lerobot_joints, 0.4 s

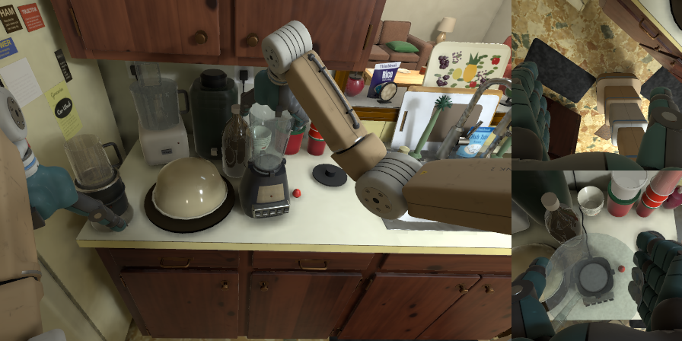R joints 48 14 86 -11 -105 128, 713 -324 357, 48 -39 -79, -62 -79 1, 124, tips 0 -83 181, 43 66 184, 14 66 184, -14 66 184, -43 66 184. L joints 54 16 65 18 -117 100, 653 242 255, 0 0 -100, 0 -100 0, 156, tips 0 97 180, 43 -93 183, 14 -93 183, -14 -93 183, -43 -93 183. Torso joints 743. Camera 200 164 699, 59 -51 -62, -62 -79 5
{"right_j1.pos": 48.3, "right_j2.pos": 14.2, "right_j3.pos": 86.3, "right_j4.pos": -11.0, "right_j5.pos": -105.3, "right_j6.pos": 128.4, "right_grip.pos": 79, "right_thumb_x.pos": 0.0, "right_thumb_y.pos": -83.0, "right_thumb_z.pos": 181.0, "right_index_x.pos": 42.7, "right_index_y.pos": 66.3, "right_index_z.pos": 183.6, "right_middle_x.pos": 14.2, "right_middle_y.pos": 66.3, "right_middle_z.pos": 183.6, "right_ring_x.pos": -14.2, "right_ring_y.pos": 66.4, "right_ring_z.pos": 183.6, "right_little_x.pos": -42.7, "right_little_y.pos": 66.3, "right_little_z.pos": 183.6, "left_j1.pos": 53.6, "left_j2.pos": 15.6, "left_j3.pos": 64.9, "left_j4.pos": 18.1, "left_j5.pos": -116.6, "left_j6.pos": 99.8, "left_grip.pos": 100, "left_thumb_x.pos": 0.0, "left_thumb_y.pos": 96.6, "left_thumb_z.pos": 180.2, "left_index_x.pos": 42.7, "left_index_y.pos": -93.4, "left_index_z.pos": 183.4, "left_middle_x.pos": 14.2, "left_middle_y.pos": -93.4, "left_middle_z.pos": 183.4, "left_ring_x.pos": -14.2, "left_ring_y.pos": -93.4, "left_ring_z.pos": 183.4, "left_little_x.pos": -42.7, "left_little_y.pos": -93.4, "left_little_z.pos": 183.4, "t1.pos": 742.7}

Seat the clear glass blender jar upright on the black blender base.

{"right_j1.pos": 48.3, "right_j2.pos": 14.6, "right_j3.pos": 86.0, "right_j4.pos": -10.4, "right_j5.pos": -105.1, "right_j6.pos": 128.5, "right_grip.pos": 80, "right_thumb_x.pos": 0.0, "right_thumb_y.pos": -84.1, "right_thumb_z.pos": 180.9, "right_index_x.pos": 42.7, "right_index_y.pos": 67.4, "right_index_z.pos": 183.6, "right_middle_x.pos": 14.2, "right_middle_y.pos": 67.3, "right_middle_z.pos": 183.6, "right_ring_x.pos": -14.2, "right_ring_y.pos": 67.5, "right_ring_z.pos": 183.5, "right_little_x.pos": -42.7, "right_little_y.pos": 67.3, "right_little_z.pos": 183.6, "left_j1.pos": 53.6, "left_j2.pos": 15.6, "left_j3.pos": 64.9, "left_j4.pos": 18.1, "left_j5.pos": -116.7, "left_j6.pos": 99.8, "left_grip.pos": 100, "left_thumb_x.pos": 0.0, "left_thumb_y.pos": 96.6, "left_thumb_z.pos": 180.2, "left_index_x.pos": 42.7, "left_index_y.pos": -93.4, "left_index_z.pos": 183.4, "left_middle_x.pos": 14.2, "left_middle_y.pos": -93.4, "left_middle_z.pos": 183.4, "left_ring_x.pos": -14.2, "left_ring_y.pos": -93.4, "left_ring_z.pos": 183.4, "left_little_x.pos": -42.7, "left_little_y.pos": -93.4, "left_little_z.pos": 183.4, "t1.pos": 742.6}
